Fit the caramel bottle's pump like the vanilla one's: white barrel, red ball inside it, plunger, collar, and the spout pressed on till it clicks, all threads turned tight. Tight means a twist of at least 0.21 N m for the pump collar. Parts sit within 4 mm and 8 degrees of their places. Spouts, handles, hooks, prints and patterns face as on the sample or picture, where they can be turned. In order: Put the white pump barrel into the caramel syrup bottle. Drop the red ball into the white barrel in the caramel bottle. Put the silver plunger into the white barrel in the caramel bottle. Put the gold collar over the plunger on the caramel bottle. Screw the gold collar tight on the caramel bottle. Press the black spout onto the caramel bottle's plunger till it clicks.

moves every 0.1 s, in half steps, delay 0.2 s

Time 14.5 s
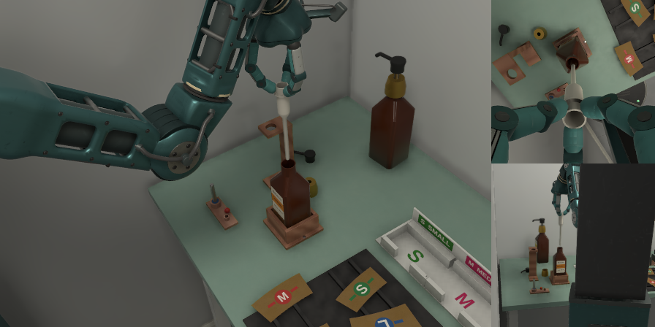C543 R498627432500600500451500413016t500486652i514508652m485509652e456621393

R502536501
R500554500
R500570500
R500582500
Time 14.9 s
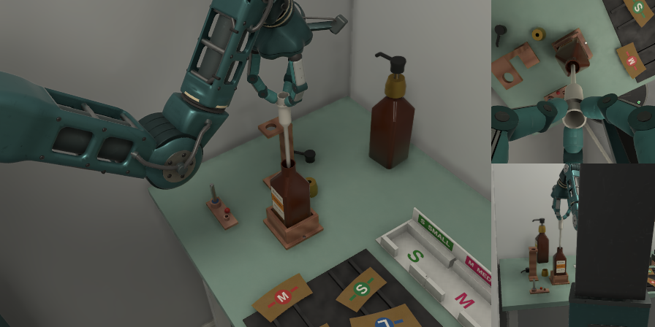C543 R499635432500600500451499413016t500486652i514508652m485509652e452625391

R502584501
R502576501
R500564500
R500550500
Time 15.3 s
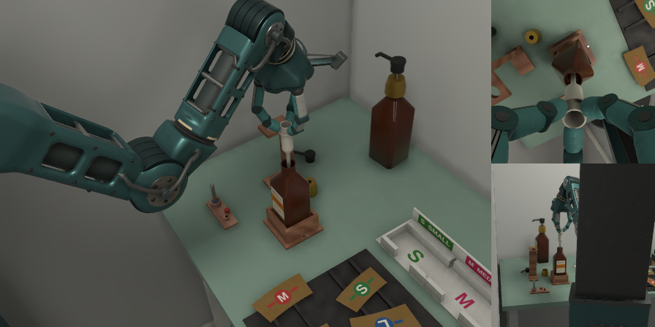C543 R499650432500600499451499413016t500486652i514508652m485509652e447630387

R500538500
R500532500
R500530500
R500532500
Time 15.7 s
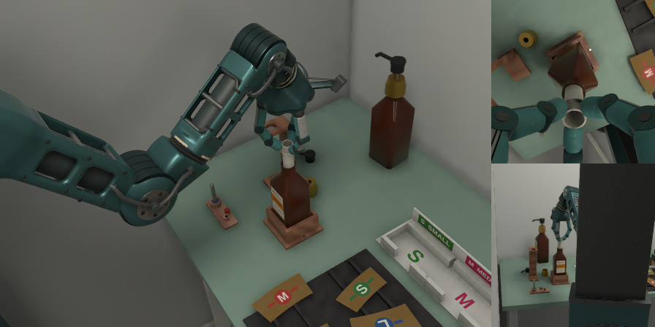C543 R499661432500600500451499413016t500486652i514508652m485509652e443634384

R500532500
R500528500
R500520500
hold
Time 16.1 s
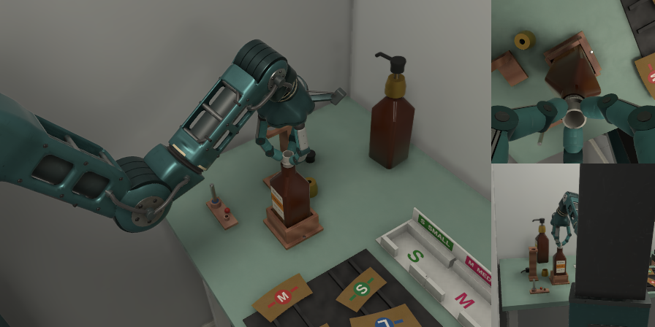C543 R499667432500600500451499413016t500486652i514508652m485509652e441635383

hold
Rt500511495i485492492m515491492
Ri485492492
Rt500508496i489494494m511493494
R500502500500496500500t500503499i496498498m504498498
R500502500500492500500t500499500i501500500m499500500
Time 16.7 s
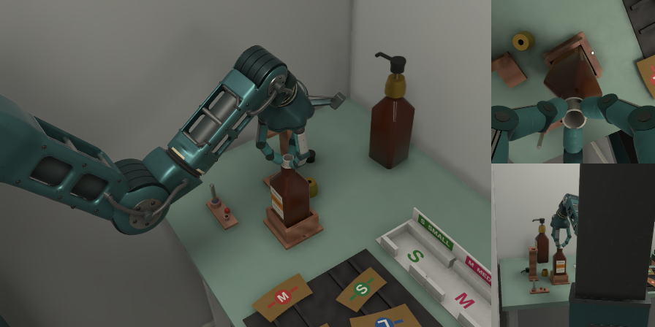C543 R499669433500600500451500413016t500485652i514508652m485509652e440636382

R501502498499490502500t500499500i501501500m499501500
R501502498499488502500t500498500i501501500m499501500
R500500500500488500500t500498500i502501500m498501500
R502498501500490500500t500498500
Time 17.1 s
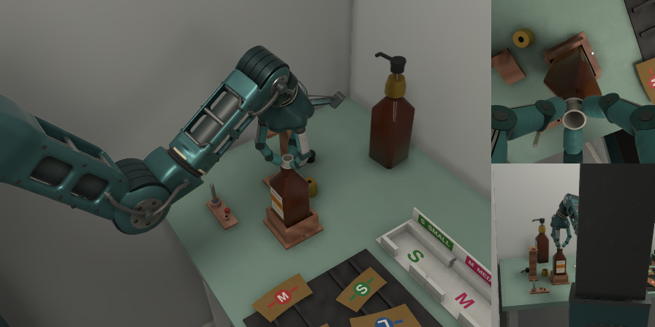C543 R499669432499600499457499410020t500484652i516509652m483510652e441636382

R500486500i501500500
R497474500501498498500
R482460503508496494500t500498500
R462456508514494486500i501500500m501500500
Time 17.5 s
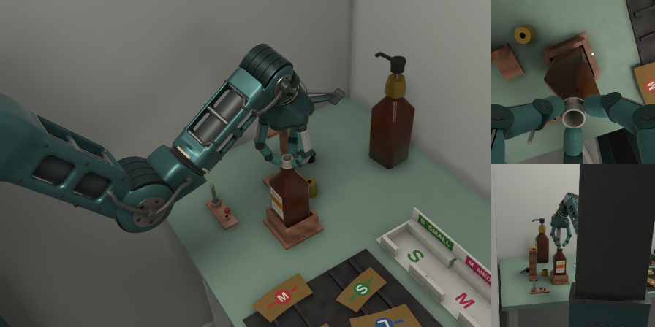C543 R499666432500600499461499408023t500482652i517510652m482511652e442635382

R435484514519490480500t500498500
R412520519521486478500
R405550521520482482500
R413566522516480487500
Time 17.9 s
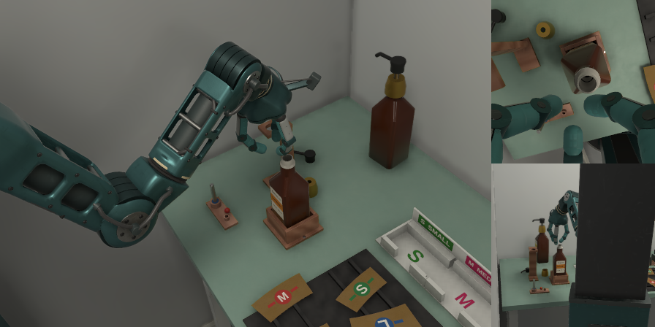C543 R487663436512598512469516406024t500479652i518510652m482510652e429642376

R424580520508480494500
R435588519500480500500
R448596519494480508500
R459600518487480513500
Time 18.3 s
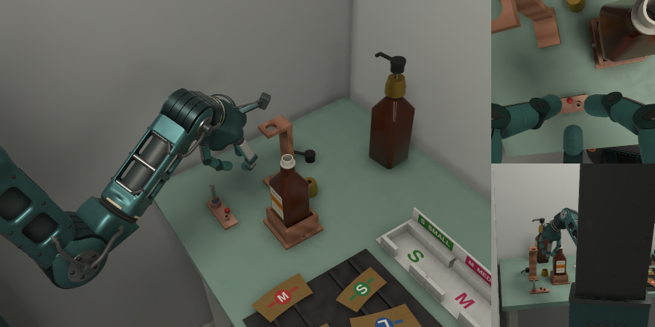C543 R472676440516597520482523404025t500479652i518510652m482510652e416646368

R473596514483482515500
R483588512483486515500
R492564506487492513500
R496540505492496509500
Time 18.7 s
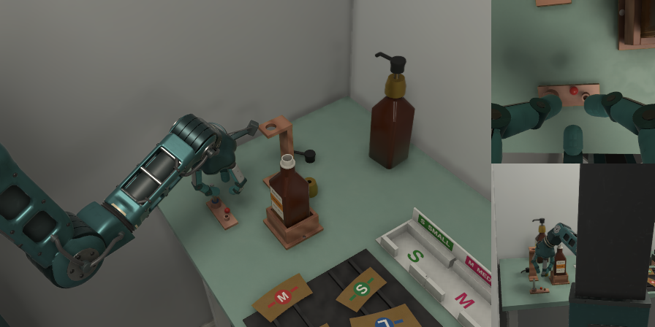C543 R464697443506599512494513401025t500479652i518510652m482510652e415647368

R499518502496498505500
hold
hold
hold
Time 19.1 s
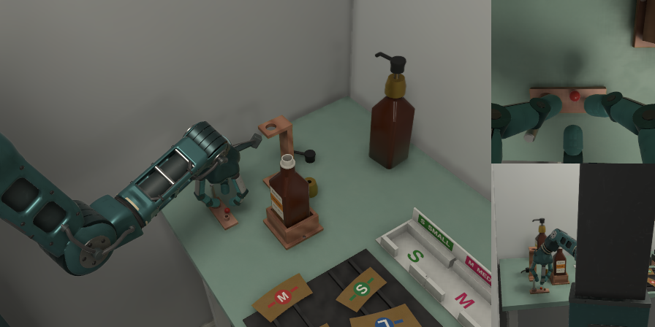C543 R463704444500600507496507400025t500479652i518510652m482510652e418645373

R500506500
R502512501
R502524501
R500530503
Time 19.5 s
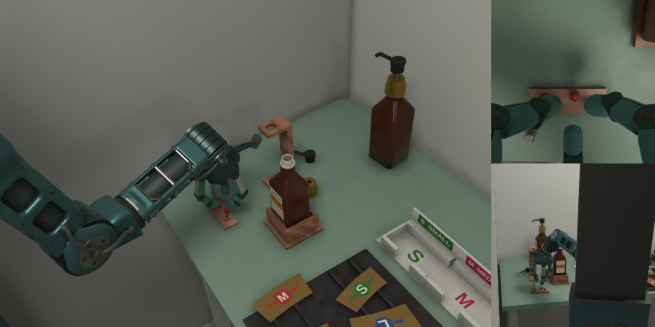C543 R463706444500600507496507400025t500479652i518510652m482510652e419645373

R499530502
R499526502
R500520500
R500514500
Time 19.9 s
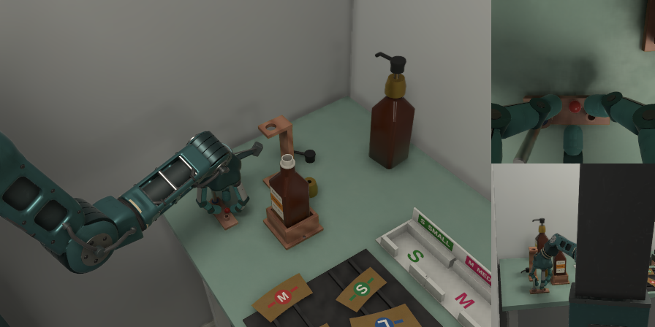C543 R463711444500600507496507400025t500479652i518510652m482510652e419645373

hold
R500502500
hold
hold
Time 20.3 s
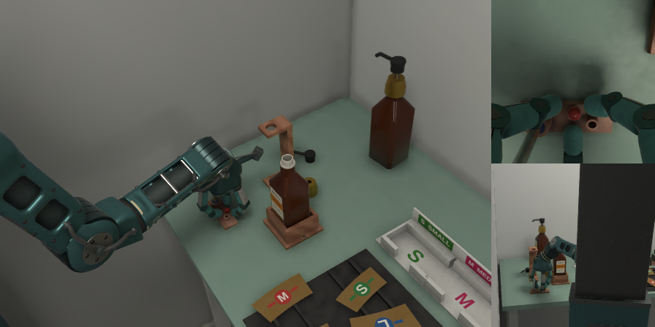C543 R463713444500600507496507400024t500479652i518510652m482510652e419645374

Rt500505500i497498500m504498500
hold
Rt500505500i497498500m504498500
Rt500505500i497498500m504498500
Rt500505500i497498500m504498500
Rt500505500i497498500m504498500
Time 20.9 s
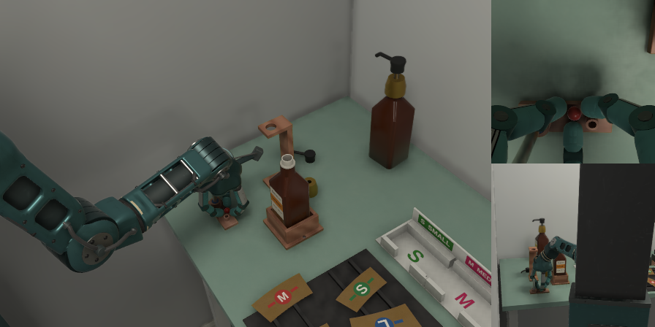C543 R463713444500600507496507400015t500485652i514508652m486508652e419645374

Rt500505500i496498500m504498500
Rt500502499i498499499m502499499
Rt500504497i494497496m506497496
Rt500507495i491495494m510494494
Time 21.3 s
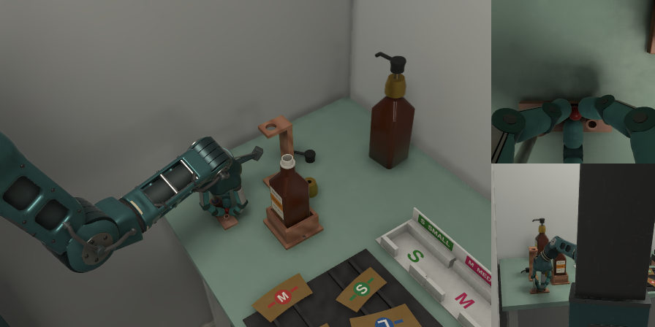C543 R463713444500600507496507400009t500489653i513507653m489507653e419645374

R502496501
R500484500m509495495
R501464498504502495500t500506497
R501446496510506490500
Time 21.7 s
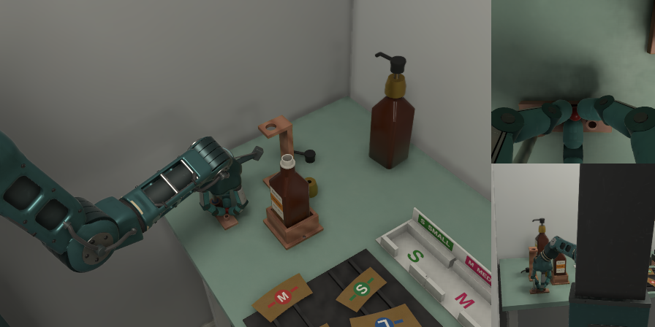C543 R463713444500600507496507400007t500490652i512507651m490506652e419645374

R502428491516510487500
R506412489521514484500
R513404487521518484500
R520402485519520487500
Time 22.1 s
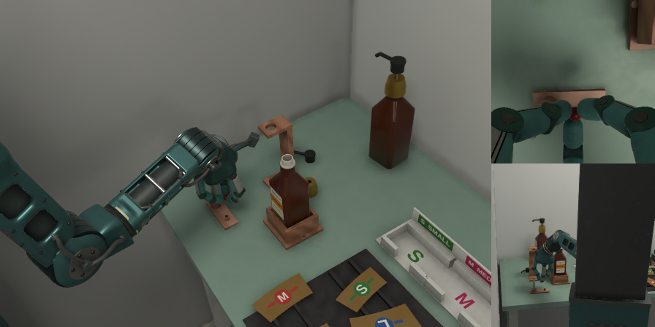C543 R464698443510598517491518402007t500490652i512507651m490506652e413647366

R530404486515522491500
R540406486509524495500
R550412484504524498500
R559418481499524502500
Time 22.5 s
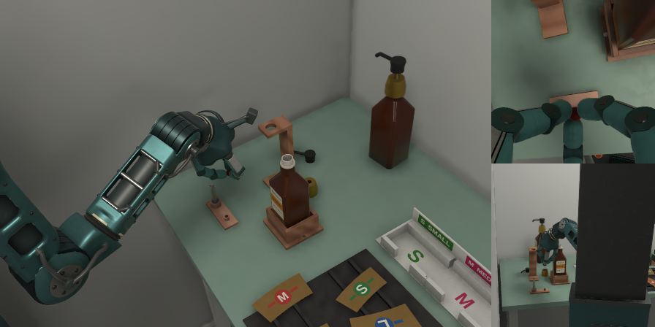C543 R470677440520595526477530407007t500490652i512507651m490506652e411648363

R569426479496522505500
R577436478495520506500
R583452477492518506500
R580470481492516506500
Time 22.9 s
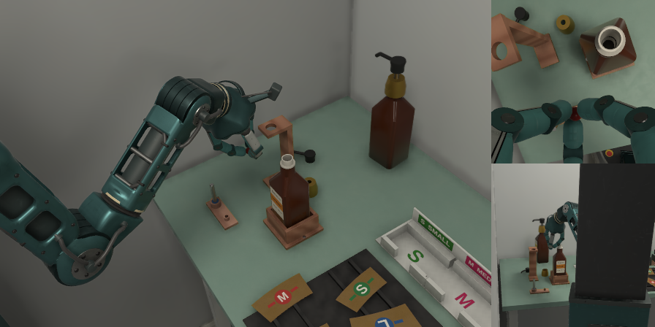C543 R484661436521595521462528412007t500490652i512507651m490506652e421645371

R565490483493512505500
R540506489497506503500
R518510494499502502500
R504506498
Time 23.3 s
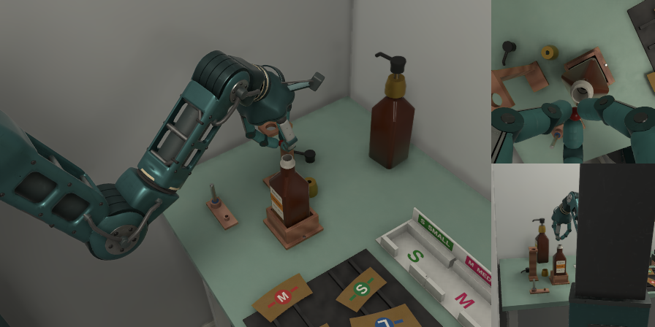C543 R497659432519597516454523414007t500490652i512507651m490506652e432641376

hold
hold
hold
R502504501499500502500
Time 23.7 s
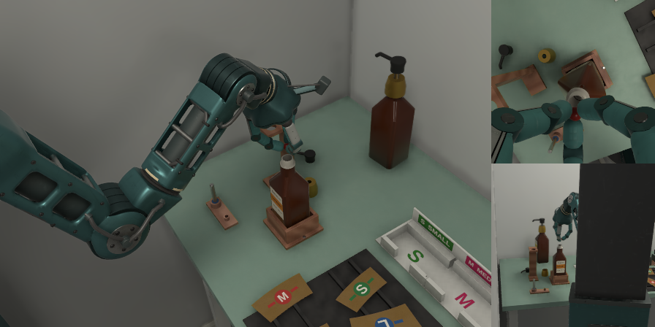C543 R498659432519597515453522414007t500490652i512507651m490506652e432641376

R500506503496500505500
R499508504494500508500
R501510506491500511500
R502514504492500509500
R502518501
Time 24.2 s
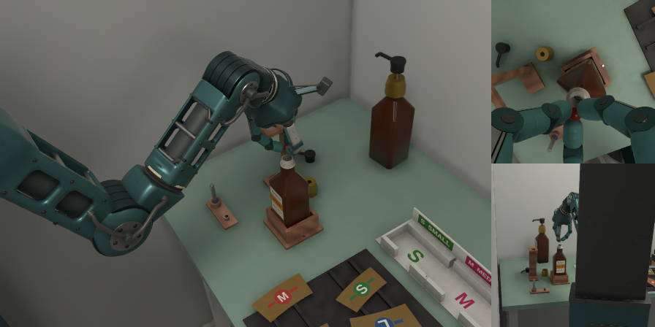C543 R498660432516598513453519414007t500490652i512507651m490506652e433640377

R500518500499500502500
R498514499
R498508499
hold
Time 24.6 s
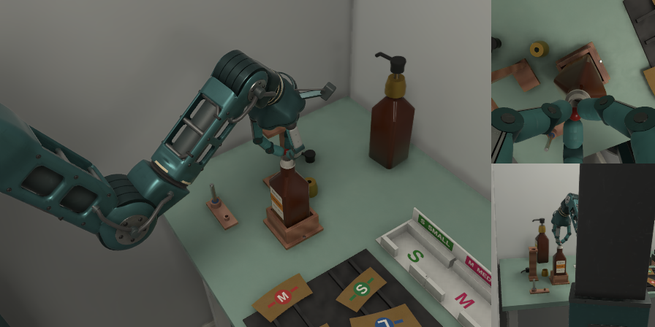C543 R498664433511599509452513413007t500490652i512507651m490506652e435640378

hold
hold
Rt500503499i496498498m505498498
Rt500501500i499500500m501500500
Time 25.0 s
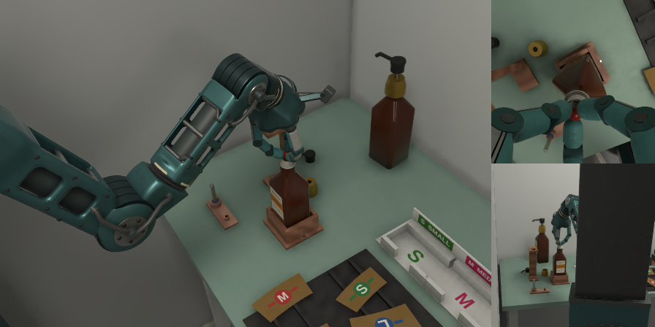C543 R498665433511599509452514413007t500490652i512507651m490506652e434640378

R500500500t500499500i501500500m499500500
Rt500498500i501501500m499501500
Rt500498499i502501499m498501499
Rt500497500i502501500m498501500
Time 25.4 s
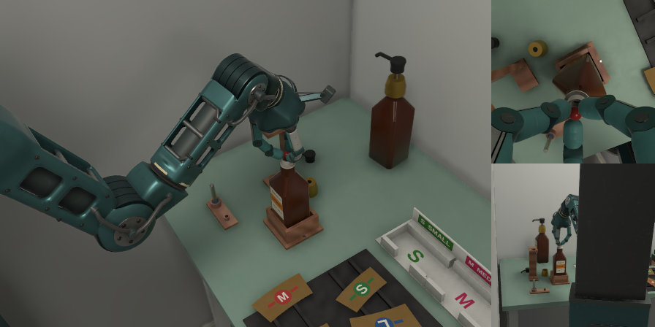C543 R498665433511599509452514413011t500488652i513508652m488507652e434640378

Rt500496500i503502500m497502500
Rt500496500i502501500
Rt500497500i501500500m498501500
hold
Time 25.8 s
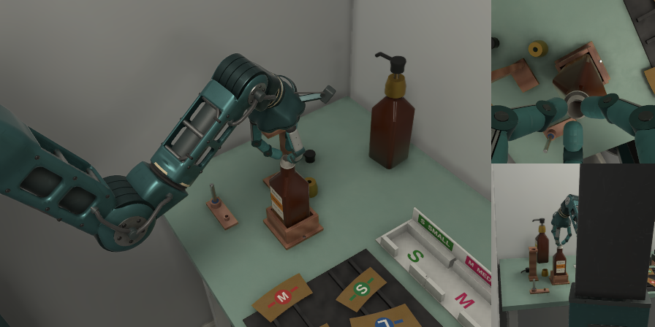C543 R498665433511599509452514413017t500484652i515509652m486508652e434640378

R500492500i500500501m499501500
R500480500501500498500t500499500
R481478508504496495500
R447488521506492492500
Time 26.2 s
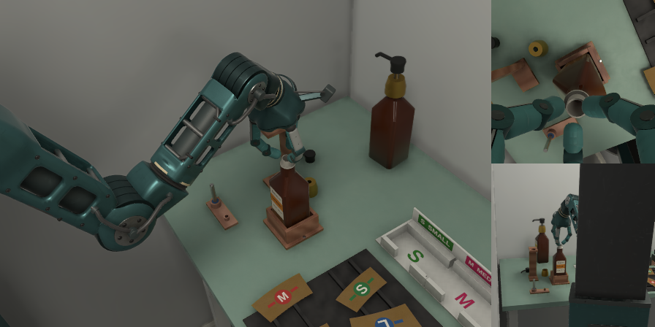C543 R498664433511599509452514413020t500482652i516509652m484509652e435640378

R419510532508486491500
R408534536510482490500
R407554538508478494500
R410564538501476498500
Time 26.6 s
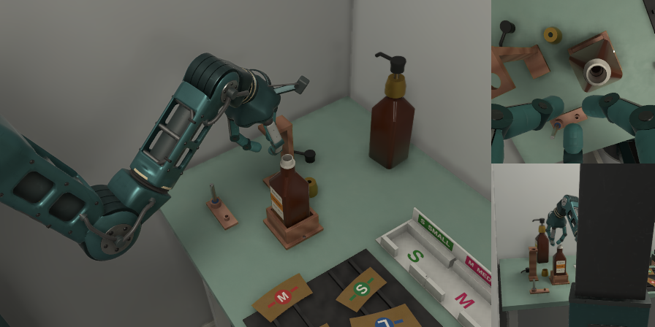C543 R486663438516598515459520411020t500481652i516509652m484509652e428642376

R416570537493476505500
R421574536488478511500
R429578533482480516500
R444574527478484518500
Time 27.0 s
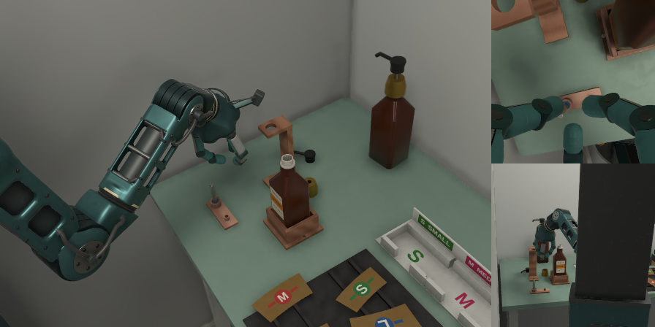C543 R465679446512598515476518404020t500481652i516509652m484509652e416646371

R462562518477488515500
R481544510484494510500
R493524505492498506500
hold
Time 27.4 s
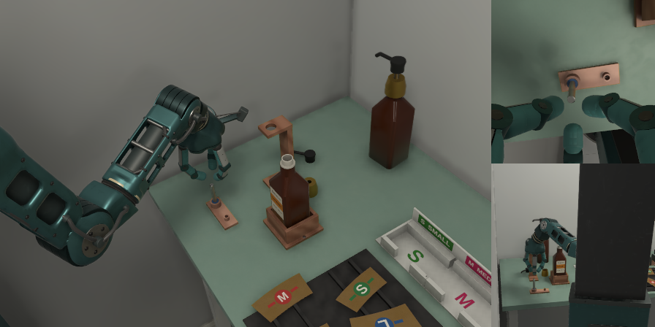C543 R457691450502600502484502401020t500481652i516509652m484509652e417645376

hold
hold
hold
R500506500
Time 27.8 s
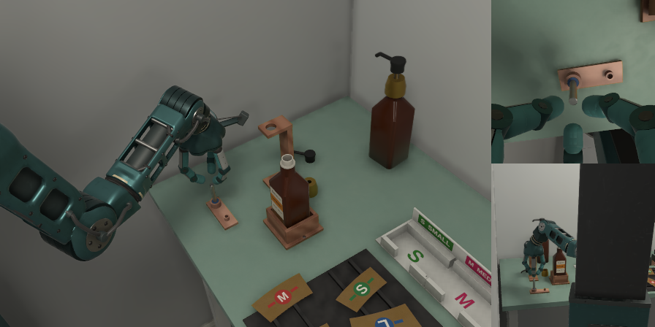C543 R456693450500600500484500401020t500481652i516509652m484509652e418644378

R500514500
R501524498
R501532498
R500532500
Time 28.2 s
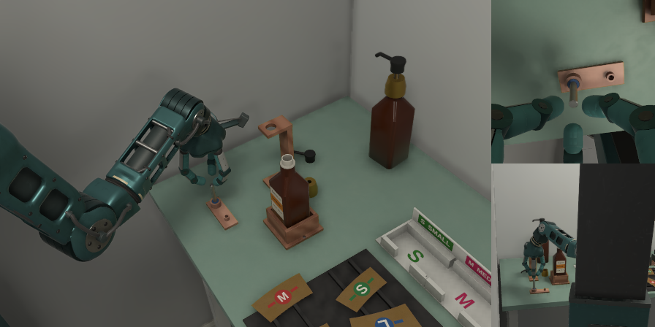C543 R456696450500600500484500401020t500481652i516509652m484509652e418644378

R500526500
R500518500
R500514500
R500508500
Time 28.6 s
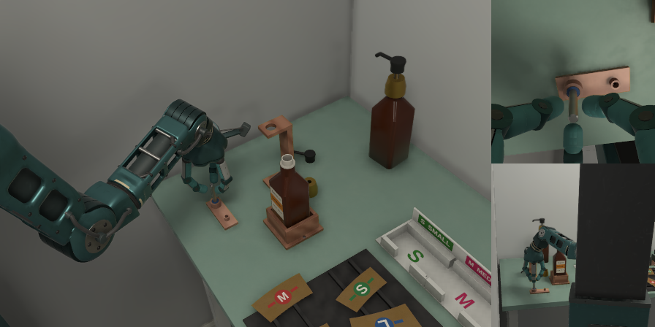C543 R456701450500600500484500401020t500481652i516509652m484509652e418644378

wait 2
Rt500502500i498499500m502499500
Rt500504500i496498500m504498500
Ri496497500
Rt500504500i495497500m504498500
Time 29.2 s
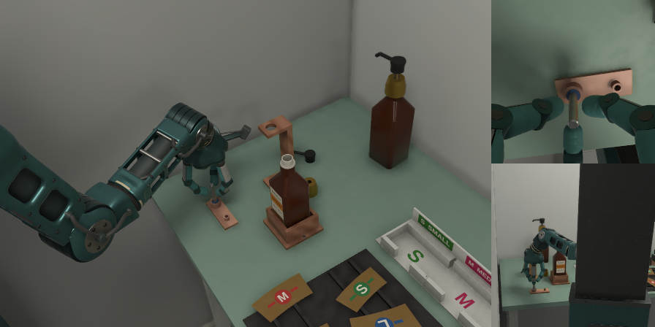C543 R456703450500600500484500401019t500482652i515509653m485509652e418644378

Rt500504500i495497500m504498500
Rt500504500i495497500m504498500
Rt500504500i495497499m504498500
Rt500502499i496497497m504498498
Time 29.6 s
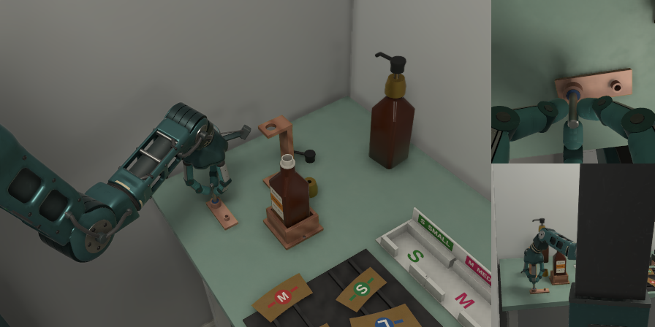C543 R456703450500600500484500401008t500488652i510506653m489506653e418644378

Rt500508496i488493493m511493493
Rt500513492i482489487m518489487
Rt500515491i480488485m519489486
R500490500i481489486m519489487
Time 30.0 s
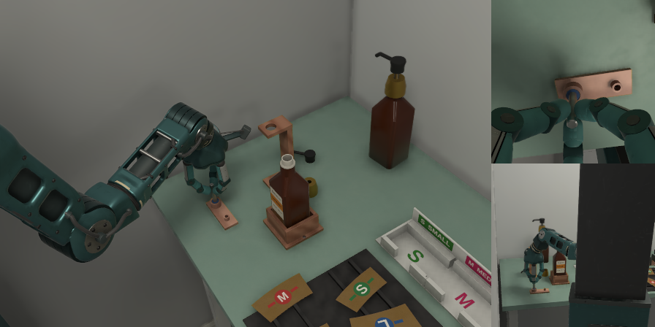C543 R456703450500600500484500401005t500489652i508505653m490506652e418644378

R501476498501500498500
R505454497507502495500
R512438492514504493500
R525424485520508488500
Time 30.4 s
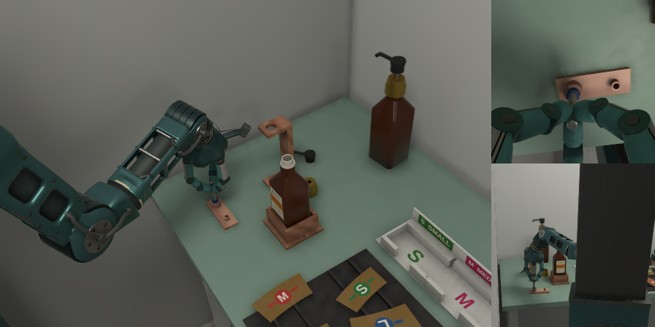C543 R457699450500600501484501401003t500490651i508504652m491505652e417645376

R541418479525510485500
R551416475524514483500
R556418473519516487500
R560420474512518492500
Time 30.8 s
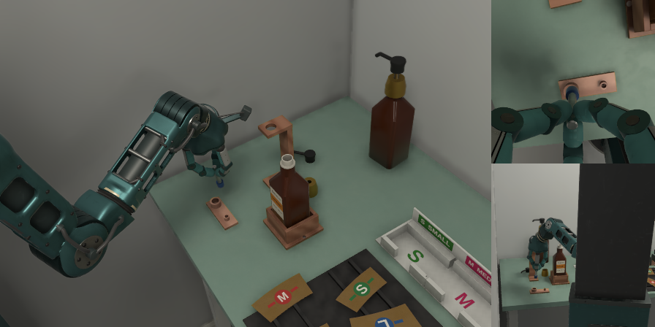C543 R462685448509599514480515403003t500490651i508504652m491505652e415646371

R563422474505518497500
R568424473497520503500
R570426472491518508500
R572428471484518513500
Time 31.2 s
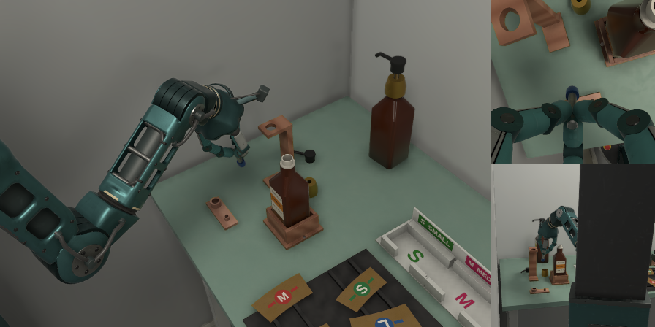C543 R476666442518596522468526409003t500490651i508504652m491505652e420645373

R574436473480516518500
R571450473479512519500
R561466475482508519500
R540490483486506514500
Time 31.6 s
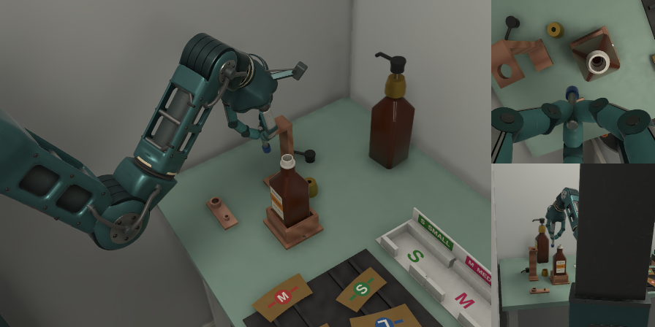C543 R489654436511599511456515411003t500490651i508504652m491505652e434639381

R519506492491504508500
R505510497
hold
R500502500500500500500
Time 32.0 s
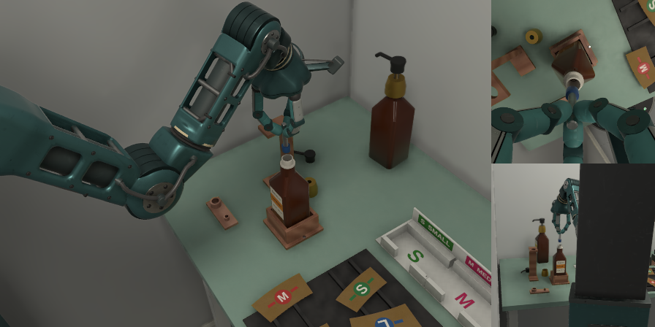C543 R498651432500600500451500413003t500490651i508504652m491505652e446632386

hold
hold
R500508500t500517490i478487483m523487483
R500516500t500525483i468482471m532481471
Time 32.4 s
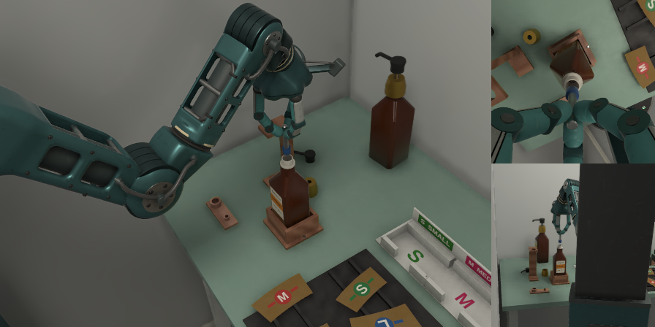C543 R498651432500600500451500413003t500490651i508504652m491505652e446632386

R500524500t500527481i466481468m534480468
R500526500
R500528500
R500528500
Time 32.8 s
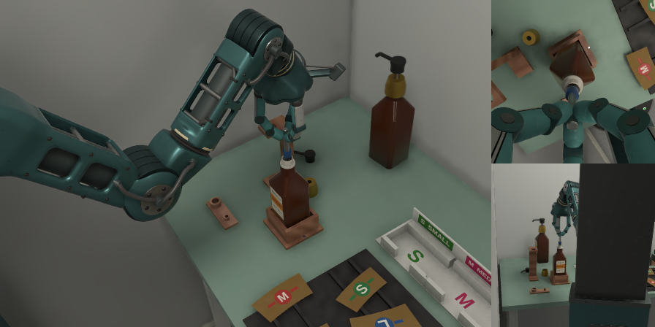C543 R498655432500600500451500413002t500491651i507504652m491505651e444633385

R500530500
R500530500
R500528500
R500524500
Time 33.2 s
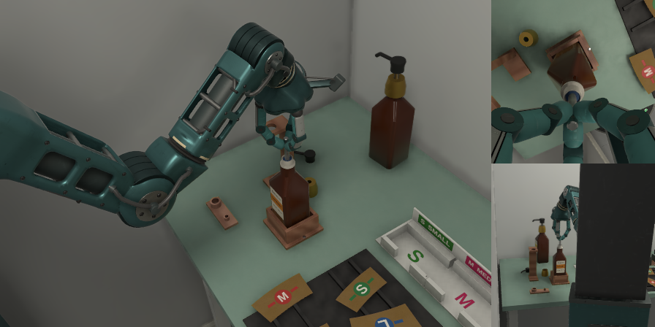C543 R498660432500600500451500413002t500491651i507504651m491505651e443634384

R500524500
R500524500
R500528500
R500534500
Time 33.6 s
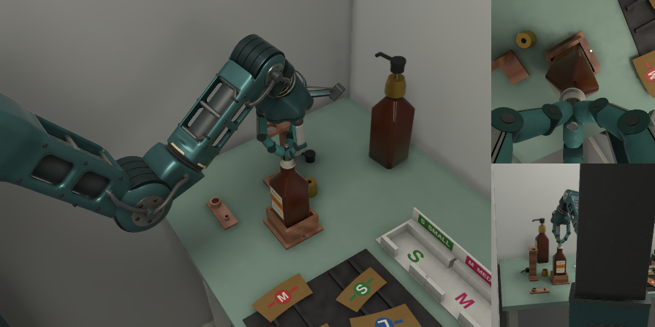C543 R498664432500600500451500413002t500491651i507504651m491505651e441635383

R500534500
hold
hold
R500516500497494503500t500514492i481489487m519489487
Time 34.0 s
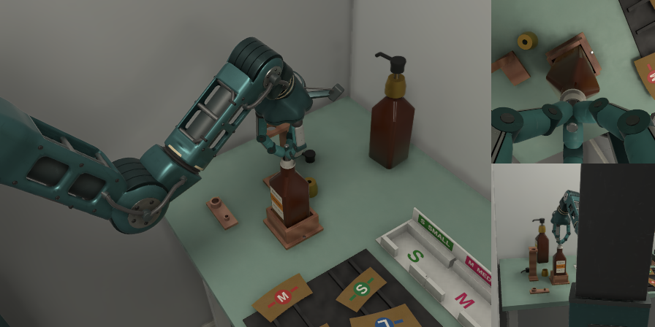C543 R498664432502600501451502413002t500491650i507504651m491505651e441635382

R500504500497490503500t500499500i499500500m501500500
R500502500497490503500i501500500m499500500
R500502500499490502500t500499500
R500502500500488500500t500499499i501501499m500500499
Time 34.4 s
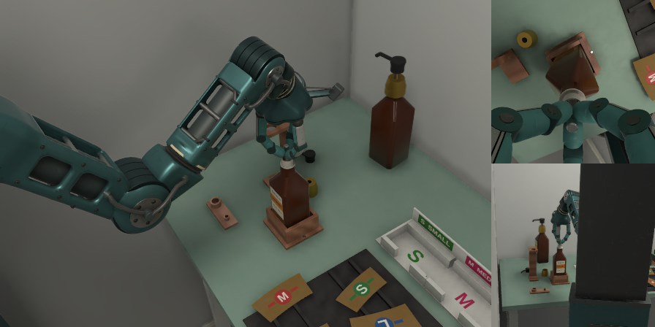C543 R498664432500600500455500411005t500489651i508505651m490506651e442635383

R498498499500490500500t500498499i502501499m499501499
R498488499500494500500t500490501i510506500m492504500
R499476502t500483502i515509501m486508501
R495456503504498495500t500483502i516509502m486508502
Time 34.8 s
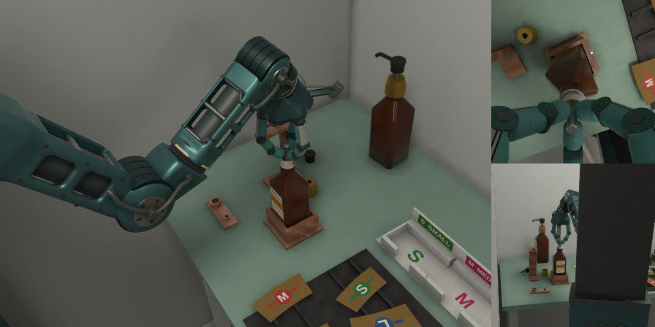C543 R498664432500600500460500408008t500488650i510506651m488507651e442635382

R483442505510496490500t500490501
R457444511517492485500
R431456518521488481500t500499500i502501500m498501500
R412474526521484481500
